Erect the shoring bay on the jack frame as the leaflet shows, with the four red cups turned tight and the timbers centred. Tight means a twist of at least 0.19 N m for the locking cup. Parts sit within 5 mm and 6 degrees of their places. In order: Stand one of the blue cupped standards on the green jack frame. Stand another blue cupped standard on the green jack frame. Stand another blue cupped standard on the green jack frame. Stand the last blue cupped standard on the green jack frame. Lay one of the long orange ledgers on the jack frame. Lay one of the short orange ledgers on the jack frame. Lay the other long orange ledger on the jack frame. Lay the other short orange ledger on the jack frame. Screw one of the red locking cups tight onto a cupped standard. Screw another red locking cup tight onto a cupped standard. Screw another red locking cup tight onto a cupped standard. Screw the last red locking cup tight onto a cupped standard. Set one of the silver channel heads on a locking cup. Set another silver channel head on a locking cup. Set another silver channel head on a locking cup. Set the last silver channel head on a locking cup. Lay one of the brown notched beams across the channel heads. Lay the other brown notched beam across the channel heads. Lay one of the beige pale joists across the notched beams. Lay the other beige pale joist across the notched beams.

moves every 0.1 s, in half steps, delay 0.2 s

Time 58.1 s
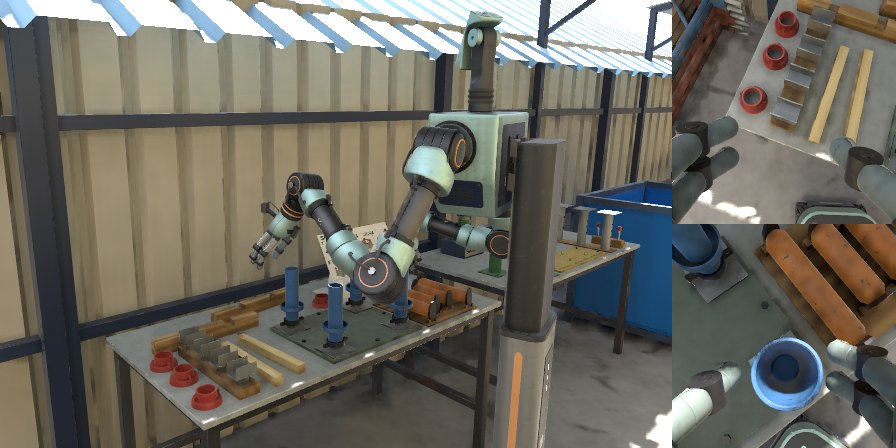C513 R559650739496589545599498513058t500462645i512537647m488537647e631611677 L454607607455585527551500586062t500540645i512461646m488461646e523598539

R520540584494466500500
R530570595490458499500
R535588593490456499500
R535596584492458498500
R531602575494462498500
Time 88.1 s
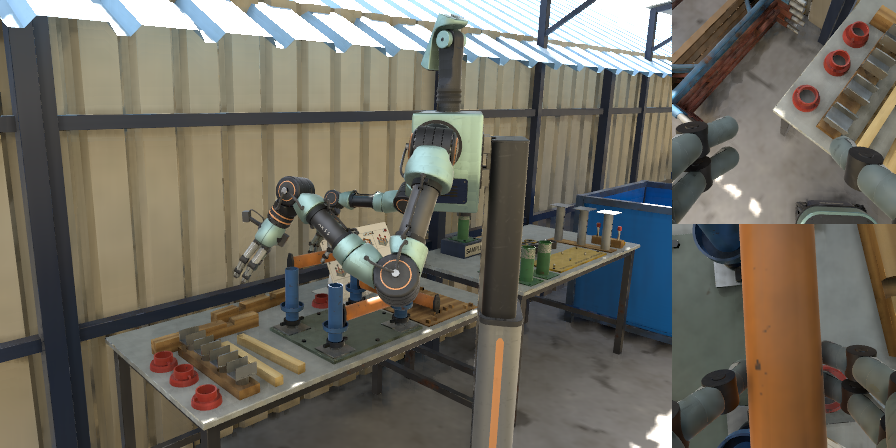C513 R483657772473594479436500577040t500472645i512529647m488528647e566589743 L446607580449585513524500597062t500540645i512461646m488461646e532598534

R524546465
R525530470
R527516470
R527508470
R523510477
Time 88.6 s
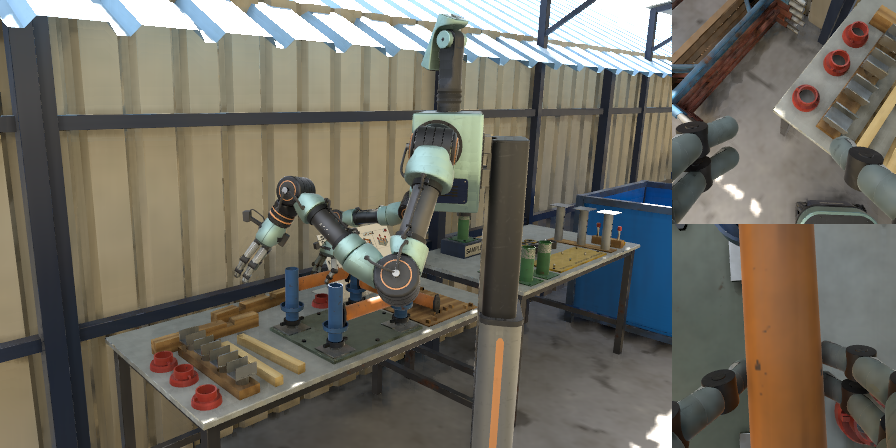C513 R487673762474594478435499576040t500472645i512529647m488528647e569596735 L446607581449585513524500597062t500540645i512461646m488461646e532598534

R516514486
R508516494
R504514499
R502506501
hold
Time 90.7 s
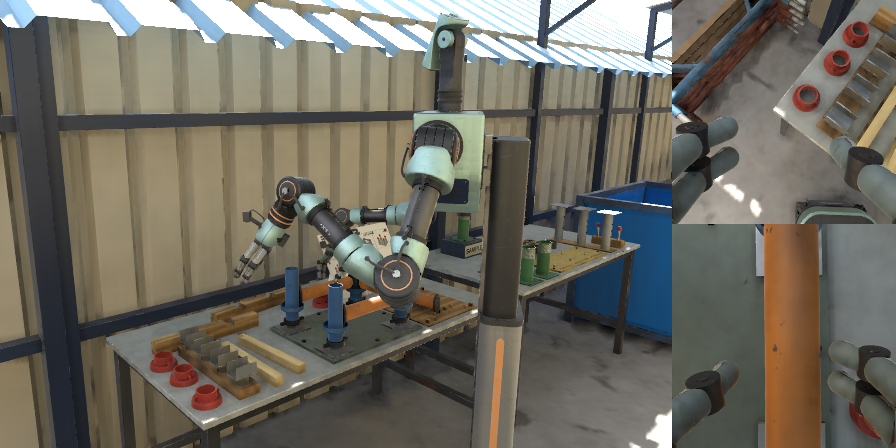C513 R494667758475594478430499571060t500461645i512538647m488538647e579597737 L446607580449585513524500597062t500540645i512461646m488461646e532598534

R629488513508430494500t500501500i500499500m500499500
R630498519507432496500i500499500
R630504526507432498500t500499500
R625512535506436500500
R618520545504442499500
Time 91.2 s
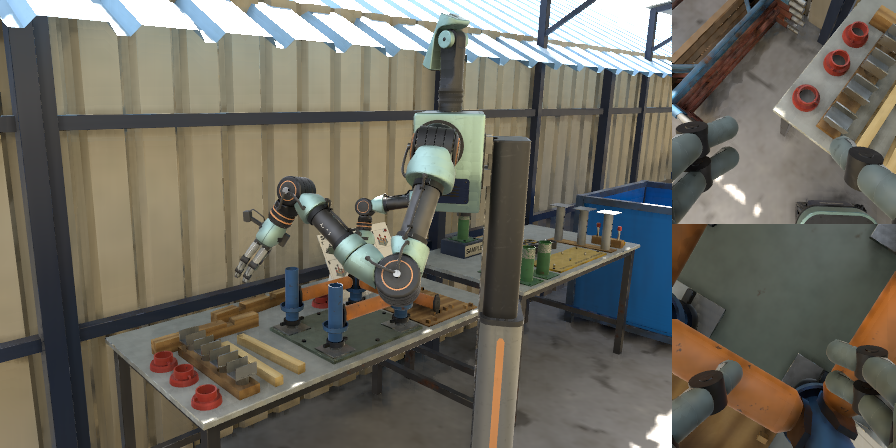C513 R527662762494597476402499519057t500463645i512537647m488536647e602582750 L446607580449585513524500597062t500540645i512461646m488461646e532598534

R618528555504446499500
R613534558504450499500
R614538561504452499500
R610540560504452501500
R607544557505456504500
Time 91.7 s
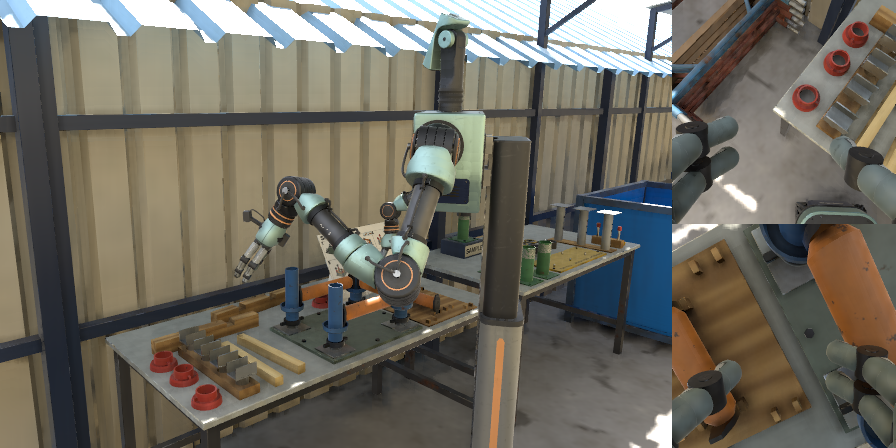C513 R559668775506598481406500466057t500462645i512537647m488537647e612564757 L446607580449585513524500597062t500540645i512461646m488461646e532598534

R595550547505462504500
R564548532505474504500
R529540514504486501500
R510524503
R502506499
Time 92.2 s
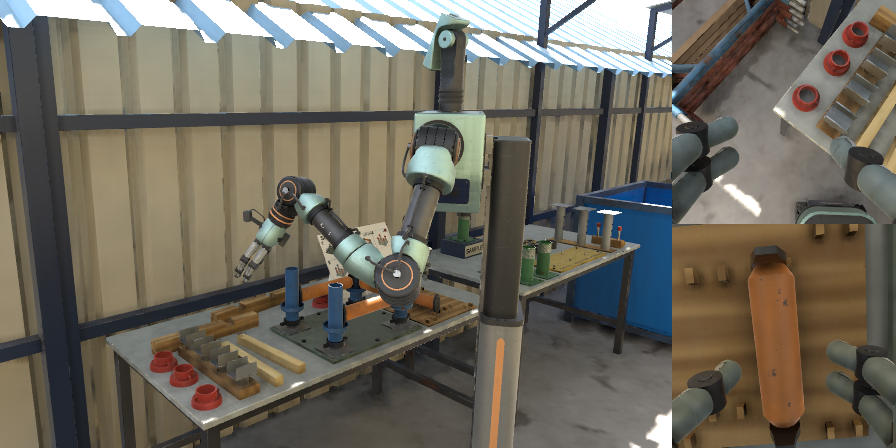C513 R584681789510599487423499436057t500462645i512537647m488537647e616568753 L446607580449585513524500597062t500540645i512461646m488461646e532598535

hold
hold
hold
hold
R501498498
hold
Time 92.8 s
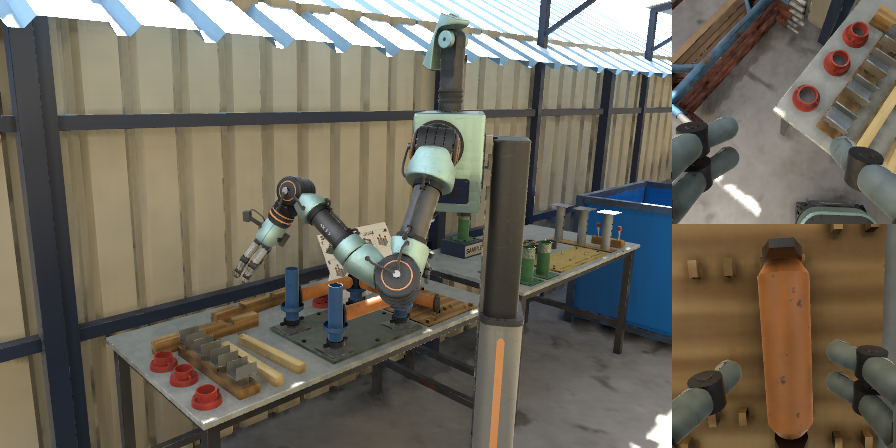C513 R585684789510599488425500434057t500462645i512537647m488537647e616572751 L446607580449585513524500597062t500540645i512461646m488461646e532598535

R501500496
hold
R501498498
hold
R501506498
R501522498
R500544500
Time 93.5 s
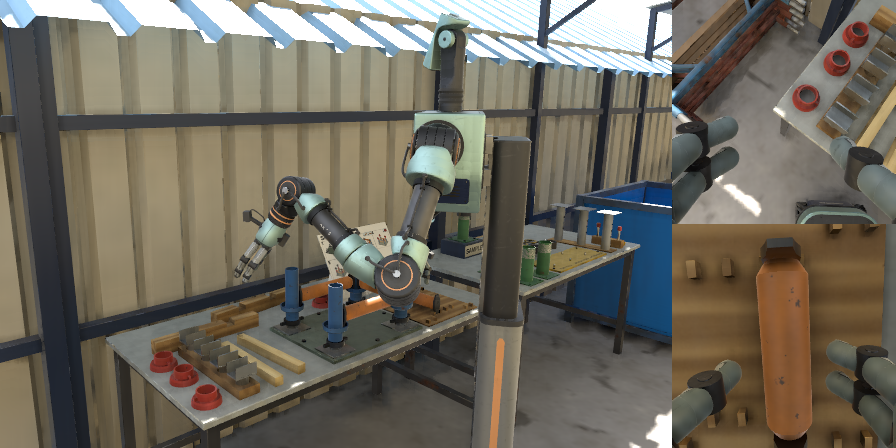C513 R585685789510599488425500434057t500462645i512537647m488537647e616572751 L446607580449585513524500597062t500540645i512461646m488461646e532598535

R500562500501500502500
R501562498t500505500i500495500m500495500
R501546496
R501528498t500505500i500495500m500495500
Rt500505500i500495500m500495500
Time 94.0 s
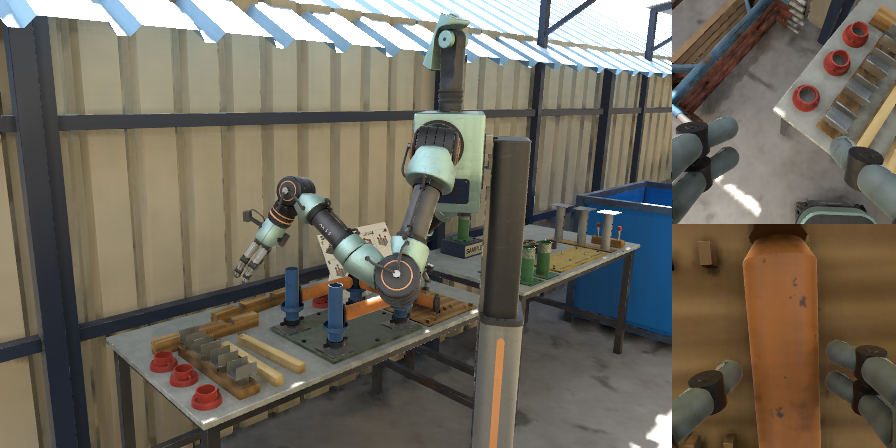C513 R584698789509599488425499434054t500464645i512535647m488535647e608585745 L446607580449585513524500597062t500540645i512461646m488461646e532598535

Rt500505500i500495500m500495500
Rt500505500i500495500m500495500
R502498499t500499500i500499500m500498500
Rt500511497i500491498m500491498
Rt500522493i500482495m500483495
R502490499t500531488i500475492m500476492
R502478499
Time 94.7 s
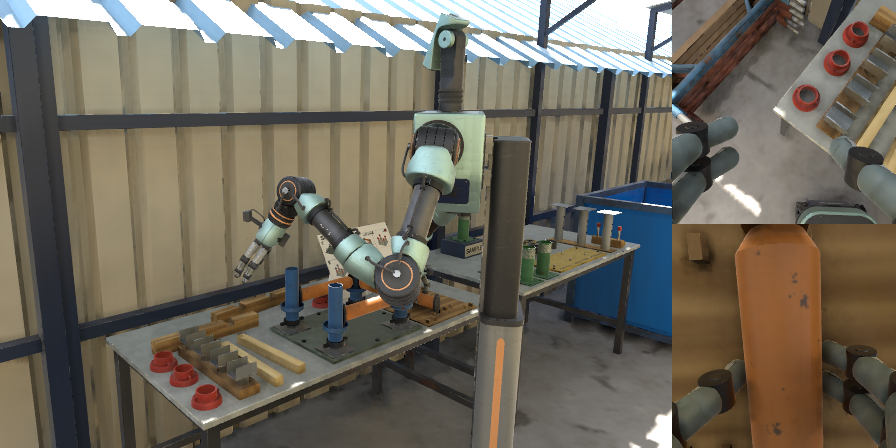C513 R584701789509599489425499434043t500469645i512530647m488529647e604588743 L446607580449585513524500597062t500540645i512461646m488461646e532598535

R502454501t500530488i500475492m500476492
R499428502
R492410500
R478414496
R455418498498500499500
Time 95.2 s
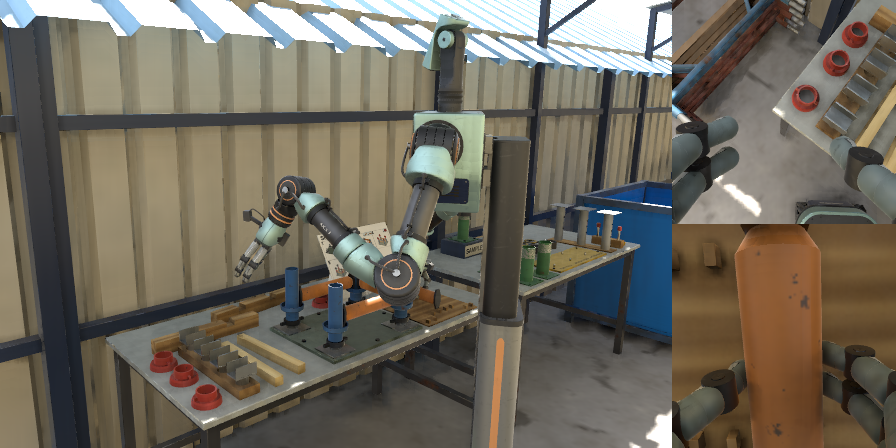C513 R585694789509599489425500434040t500471645i512529647m488528647e612581747 L446606581449585513524500597062t500540645i512461646m488461646e532598534

R428416499
R408412502499498498500
R401414499
R393410497
R398412493
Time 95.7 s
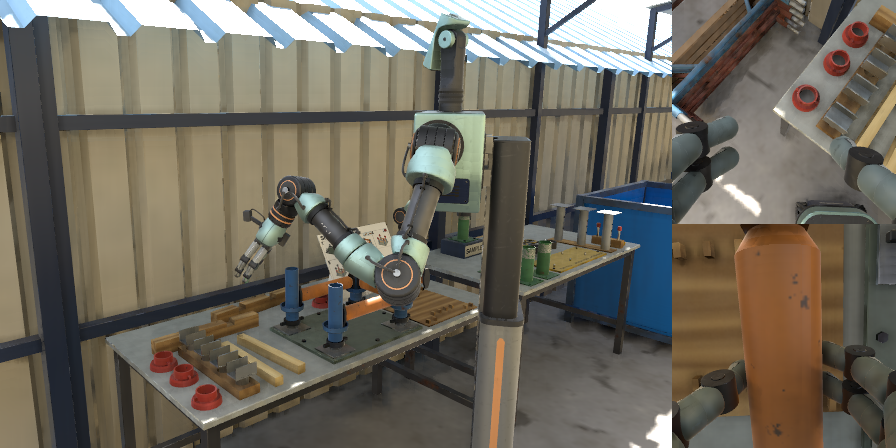C513 R571673789511599488425500434040t500471645i512528647m488528647e613565757 L446607581449585513524500597062t500540645i512461646m488461646e532598535

R398406484
R407406474501500502500
R409410462503498505500
R411420446502498507500
R407440431504496509500
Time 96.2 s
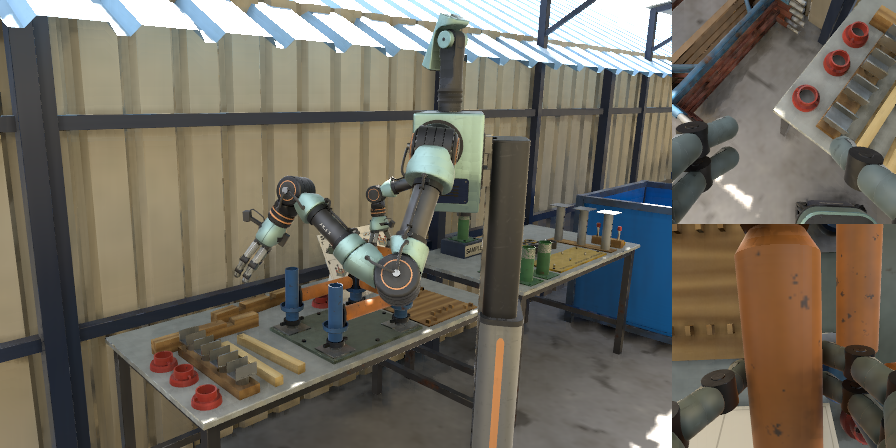C513 R543651787511599488425500433040t500471645i512529647m488528647e604563761 L446607581449585513524500597062t500540645i512461646m488461646e532598534

R405464424504496509500
R400484418502496509500
R399494416502496507500
R399500414504494507500
R398502410504494509500
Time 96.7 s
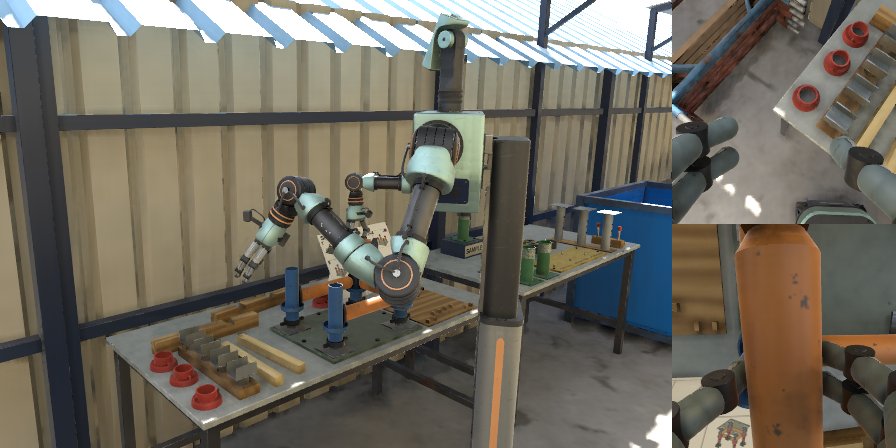C513 R517639770504600491428497431040t500471645i512528647m488528647e592580754 L446607580449585513524500597062t500540645i512461646m488461646e532598534

R404502411504494507500
R405500409502494507500
R406498405502494507500
R410492405503494505500
R418488400501494502500
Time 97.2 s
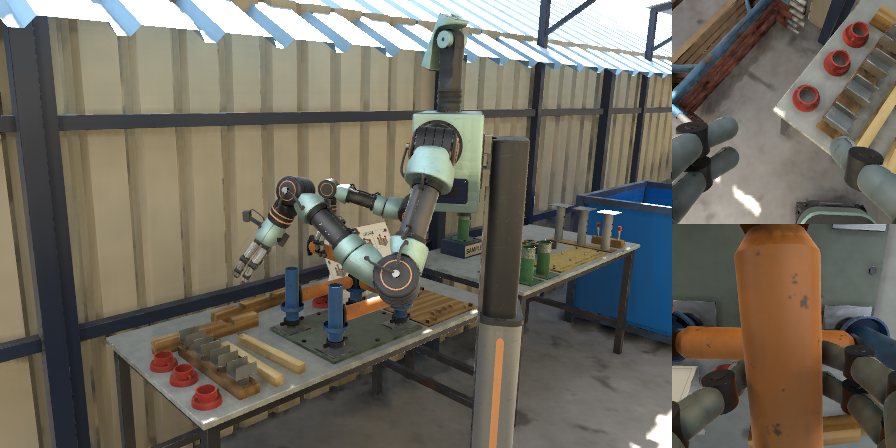C513 R490642747499600494432495427040t500471645i512528647m488528647e566600729 L446607580449585513524500597062t500540645i512461646m488461646e532598534

R422486391499492502500
R440496394501494498500
R458510397499496496500
R480530407496502493500
R503548428494508490500
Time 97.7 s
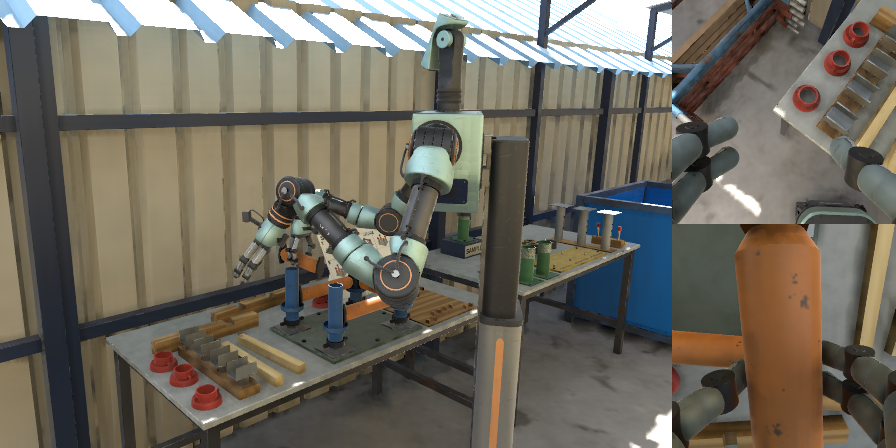C513 R468642720499600495436495423040t500471645i512528647m488528647e544601703 L446607580449585513524500597062t500540645i512461646m488461646e532598534

R522564452494512490500
R534574474494516490500
R534568491496518493500
R529552500497514495500
R518526503498508499500
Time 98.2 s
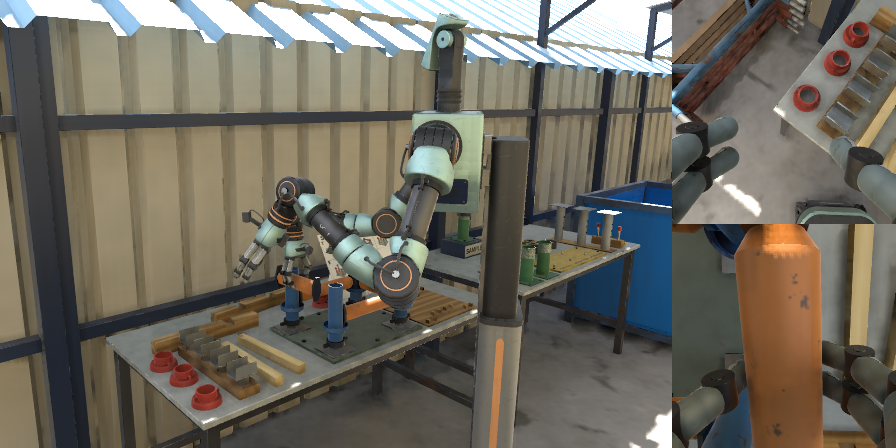C513 R468658702507599491430498429040t500471645i512528647m488528647e543601692 L446607580449585513524500597062t500540645i512461646m488461646e532598534

R510506501
hold
R502490501500500500500
hold
hold
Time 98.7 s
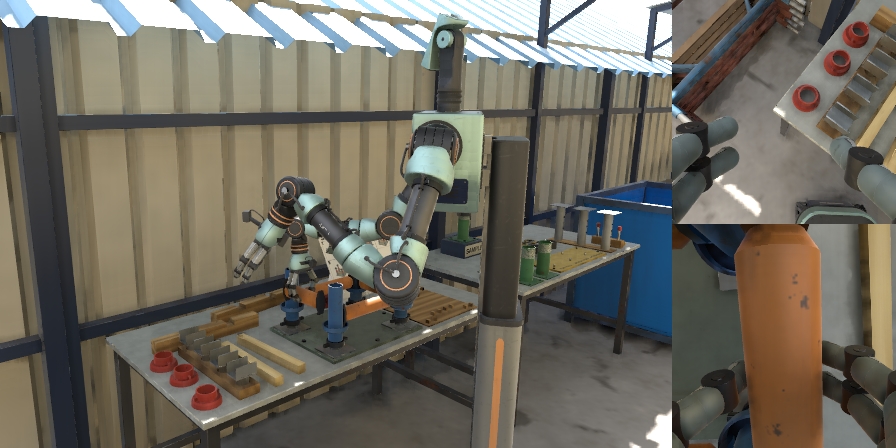C513 R472667702509599488425499434040t500471645i512528647m488528647e545602693 L446607580449585513524500597062t500540645i512461646m488461646e532598534

R507504504
R512516508500502500500
R523520515
R527516522
R529512524
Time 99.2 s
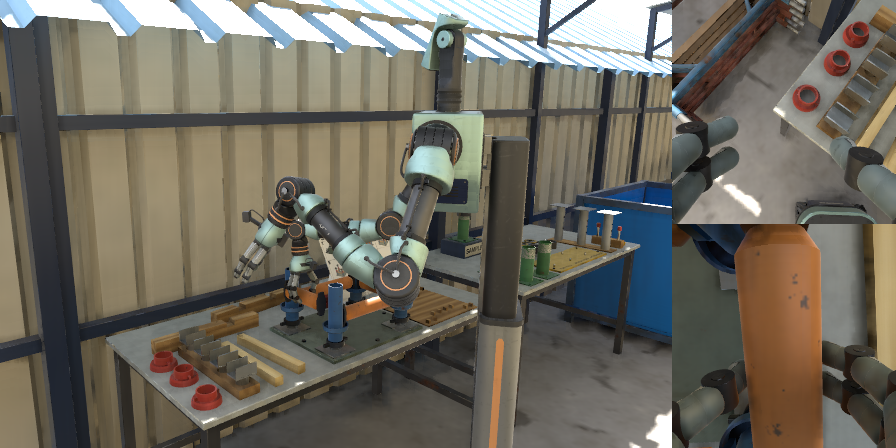C513 R473670703509599488425499434040t500471645i512528647m488528647e546603694 L446607580449585513524500597062t500540645i512461646m488461646e532598534

R527510522
R519512516
R512516510
R507518506
R504516501
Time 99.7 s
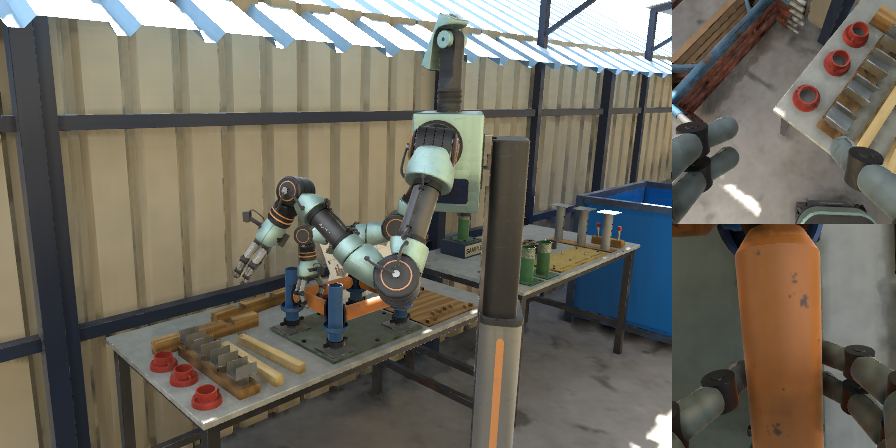C513 R479675708509599488424499434040t500471645i512528647m488528647e551605697 L446607580449585513524500597062t500540645i512461646m488461646e532598534

R502506501
hold
R502496501
hold
R502500501t500523492i500481495m500482495
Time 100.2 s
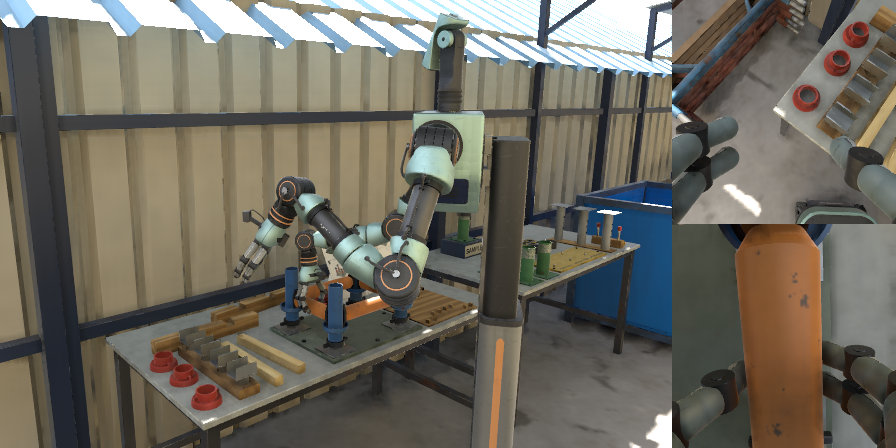C513 R480680709509599488424499434040t500471645i512528647m488528646e550605697 L446607580449585513524500597062t500540645i512461646m488461646e532598534

Rt500508498i500493499m500494499
Rt500499500i500501500m500501500
R502498501t500498500i500502500m500502500
Rt500497500i500503500m500503500
Rt500497500i500504500m500504500
R502494499t500488500i500511500m500512500
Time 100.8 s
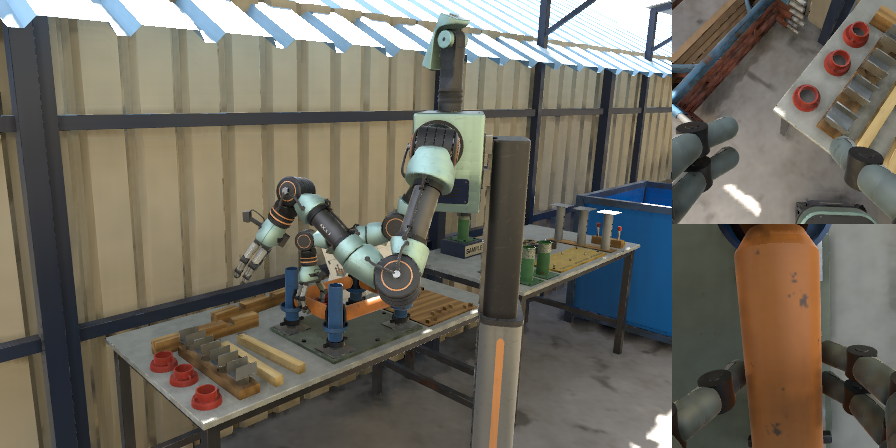C513 R480680709509599488424499434045t500469645i512531647m488530647e550604697 L446607580449585513524500597062t500540645i512461646m488461646e532598534

R504472499t500485500i500514500m500514500
R506448502t500488500
R516432509501500502500
R530428521
R553440540503500505500
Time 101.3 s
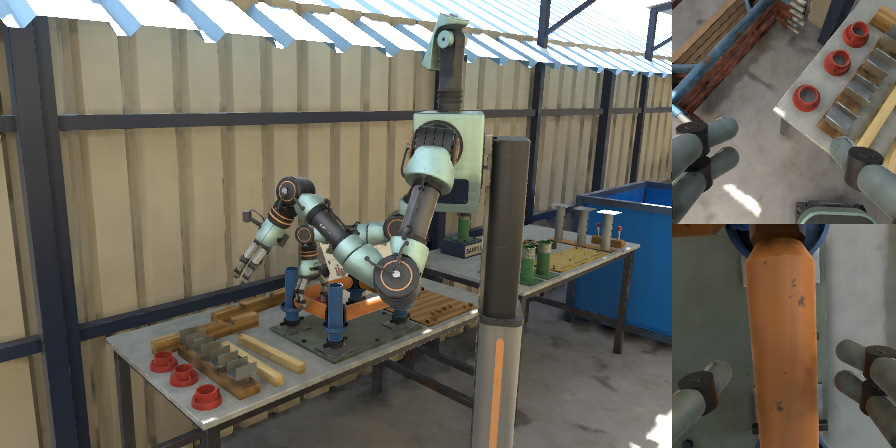C513 R480672709509599489424499434072t500454645i512544647m488543647e552605697 L446607580449585513524500597062t500540645i512461646m488461646e532598534

R572456555506500510500m500501500
R571474551506498510500
R555482540504498507500
R531492523
R509498507
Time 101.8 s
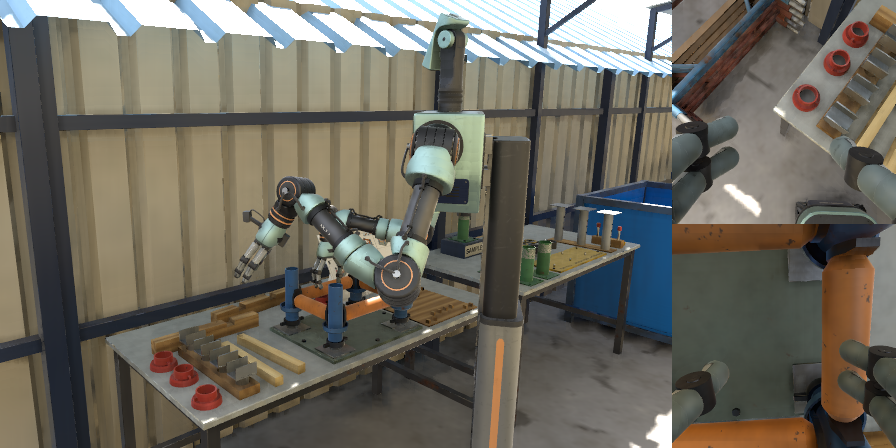C513 R495660720501600493425496434075t500454645i512545647m488545647e569610704 L446607580449585513524500597062t500540645i512461646m488461646e532598534

hold
hold
hold
hold
R506498502
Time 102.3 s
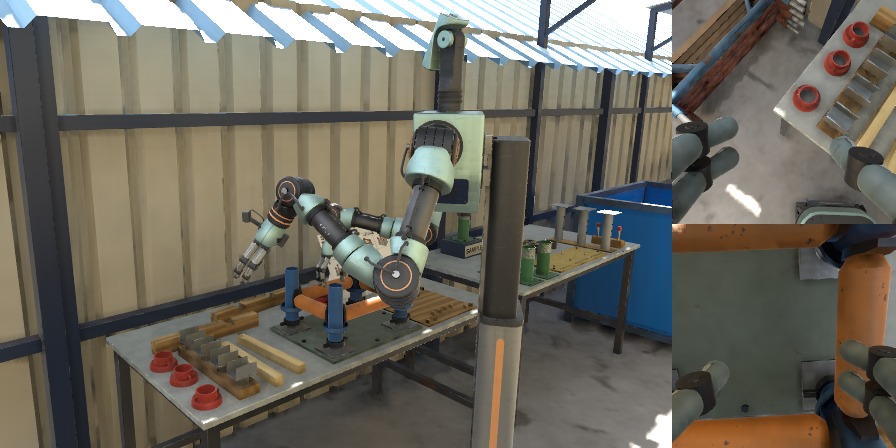C513 R496660722501600493425496434075t500454645i512545647m488545647e573610707 L446607580449585513524500597062t500540645i512461646m488461646e532598534

R505500504
hold
hold
hold
B502500498
B509501492
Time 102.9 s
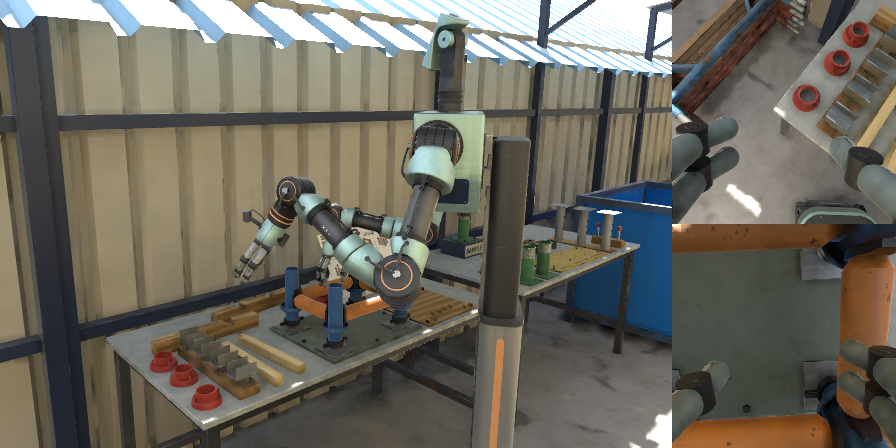C513 R497660722501600493425496434075t500454645i512545647m488545647e574610708 L446607580449585513524500597062t500540645i512461646m488461646e532598534

B518502482
B528503473
B537503464
B546504456
B552504449
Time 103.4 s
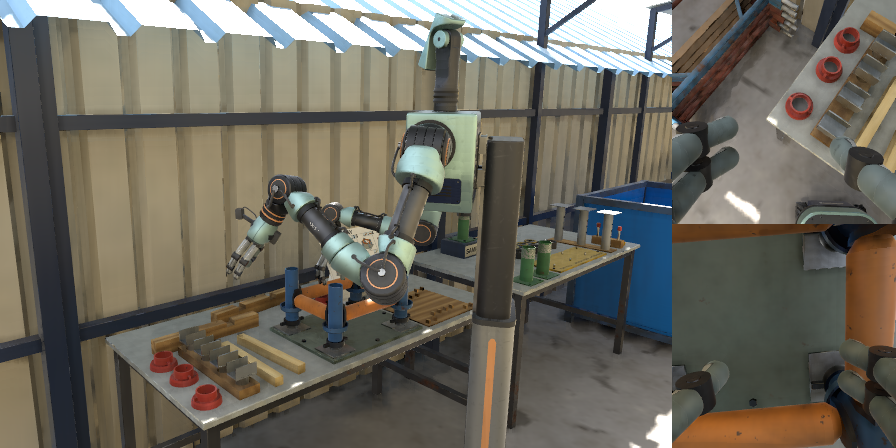C513 R496659727500600493422496437075t500454645i512545647m488545647e571610709 L438606587450585515529500596062t500540645i512461646m488461646e521598538

R499500502 B557504444
B561503440
B563503439
B564504437
B565504436
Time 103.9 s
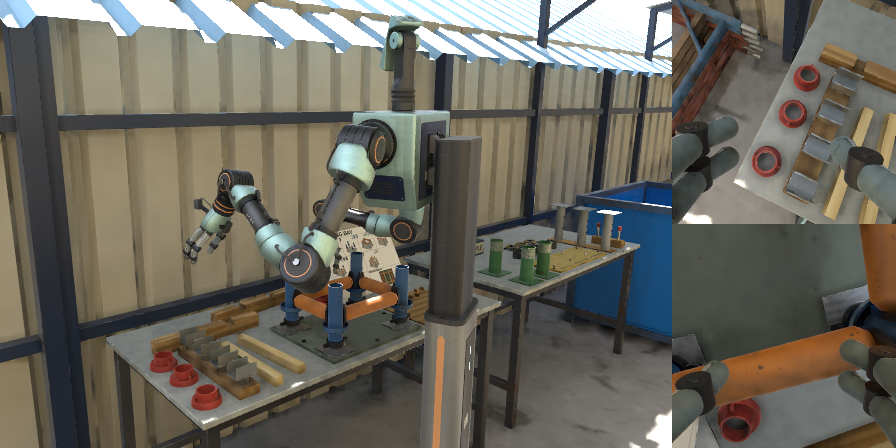C513 R488660749499600493412496454075t500454645i512545647m488545647e559610717 L404607623454585525547500588062t500540645i512461646m488461646e477598559

B562504439
B558503442
B553503447
B548503453
B540504461
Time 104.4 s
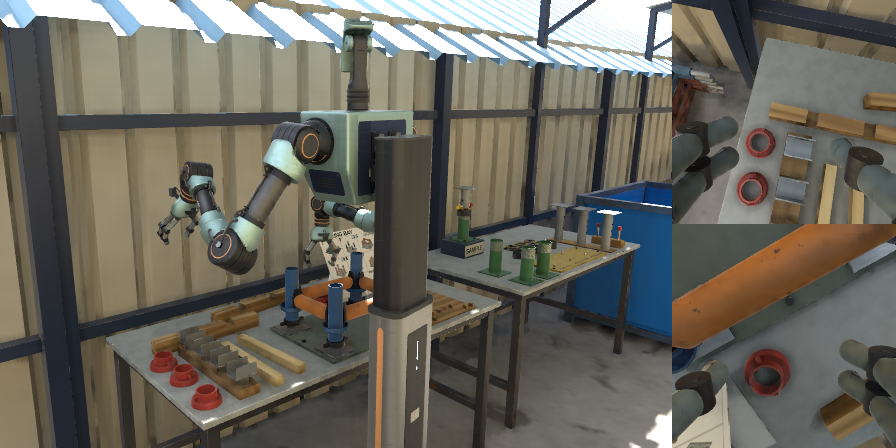C513 R485660777498600493403496475075t500454645i512545647m488545647e548610729 L375607673461585534566500576062t500540645i512461646m488461646e432598593

B532503468
B523502477
B512501488
hold
hold
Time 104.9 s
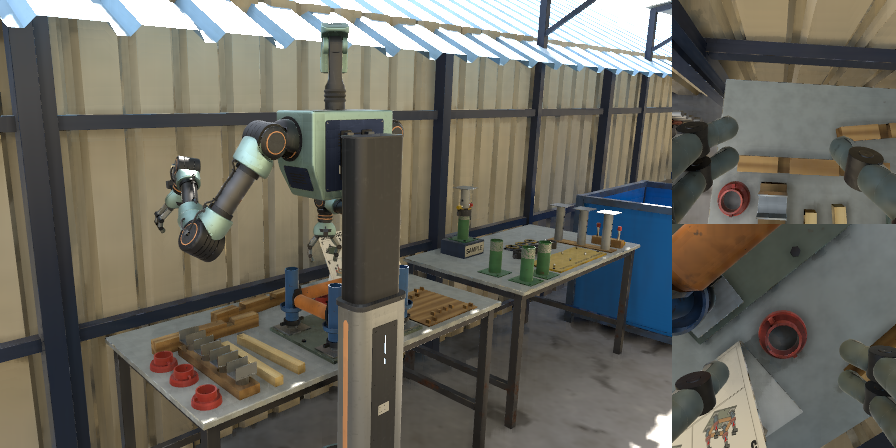C513 R487660793497600494401496488075t500454645i512545647m488545647e543610737 L364607706466585539575500566062t500540645i512461646m488461646e409598619

hold
hold
hold
hold
hold
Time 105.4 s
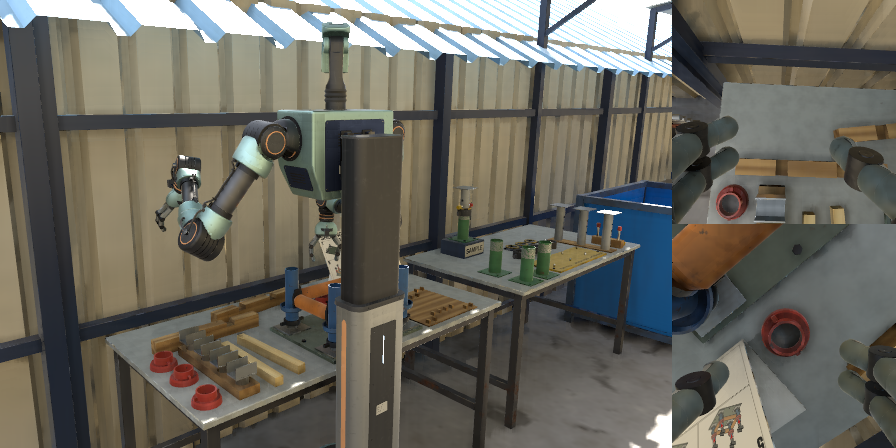C513 R488659793496600494401496489075t500454645i512545647m488545647e542610738 L365606707466585540576500565062t500540645i512461646m488461646e408598620

hold
hold
hold
R499518504502500499500
R497540510
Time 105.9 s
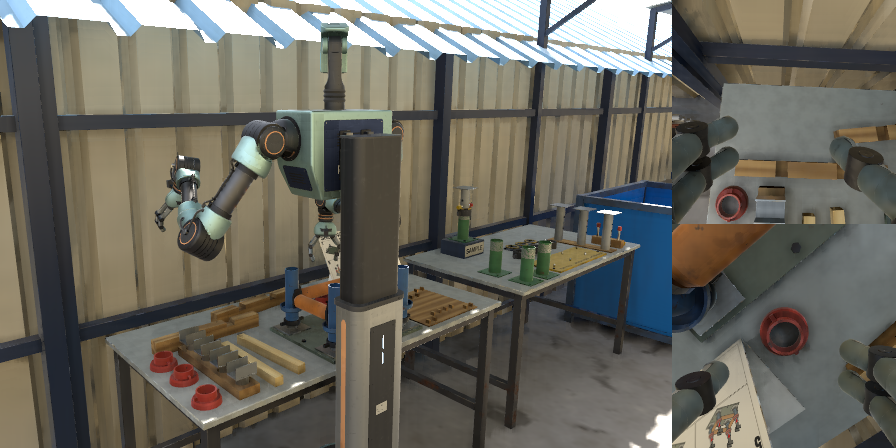C513 R488660794497600494401496489075t500454645i512545647m488545647e542610738 L364607707466585540576500565062t500540645i512461646m488461646e408598620

R494564513505500497500
R493580517507500498500
R496588515507500498500
R496584513507500498500
R498570508
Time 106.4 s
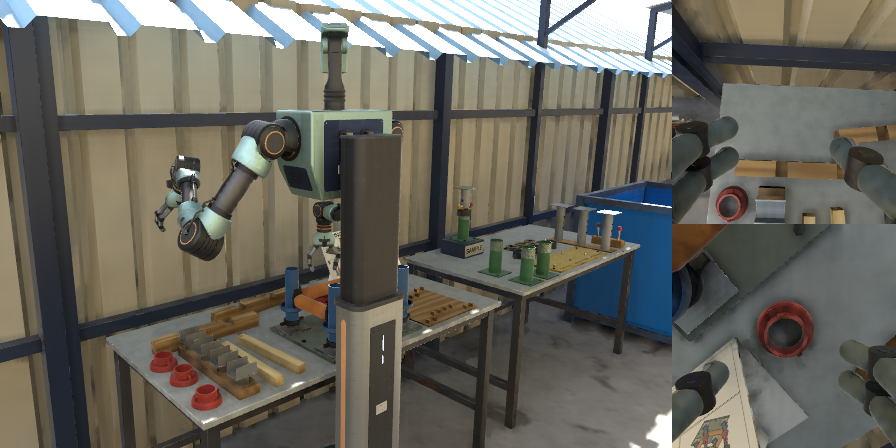C513 R487673797499600497401498489075t500454645i512545647m488545647e538610737 L364607707466585540576500565062t500540645i512461646m488461646e408598620

R499550502
R502526499
R502506499
hold
hold
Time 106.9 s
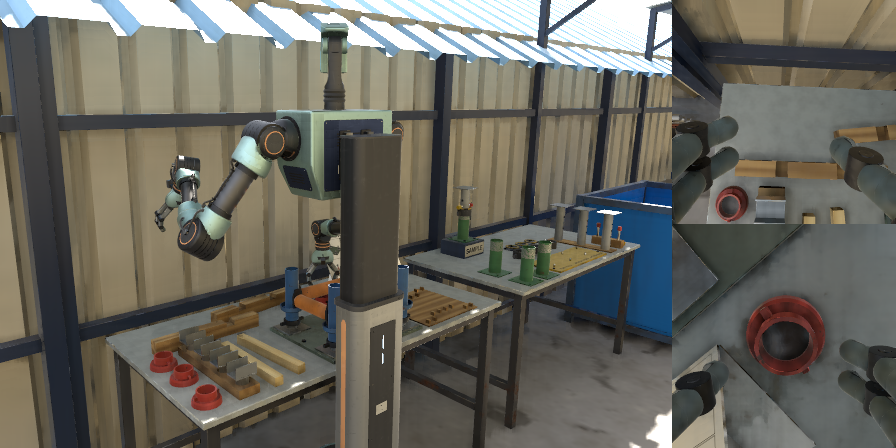C513 R486689799500600499401500489075t500454645i512545647m488545647e533609739 L364607707466585540576500565062t500540645i512461646m488461646e408598620

hold
hold
R500500500
hold
R500498500
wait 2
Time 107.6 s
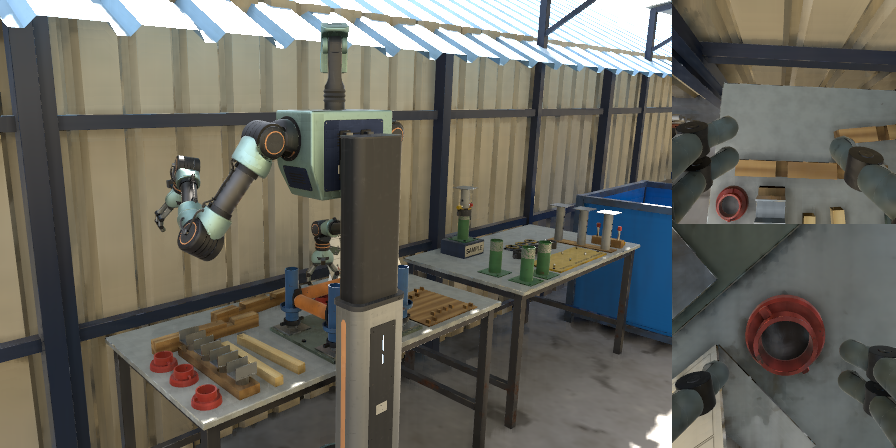C513 R486690799500600500401500489075t500454645i512545647m488545647e533609739 L364607707466585540576500565062t500540645i512461646m488461646e408598620

hold
R502512501
R500528500500502500500
R501544498
R501552498t500504500i500496500m500496500
R502546501t500505500m500495500
R502532501t500505500i500496500
